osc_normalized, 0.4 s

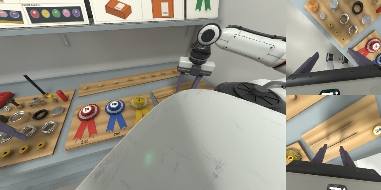R 176 -479 72, 1 1 -100, -93 -37 -1, 54. L 441 139 132, 0 0 -100, 30 -95 0, 128. Base. Head -52 46. Camera 120 -64 414, 43 -55 -72, -78 -62 0

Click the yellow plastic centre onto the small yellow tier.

[-0.393, -0.449, 0.005, 0.005, 0.004, -0.331, 0.15, 0.000, 0.000, 0.000, 0.000, 0.000, 0.000, -1.00, 0.000, 0.000, 0.000, 0.000, 0.000]
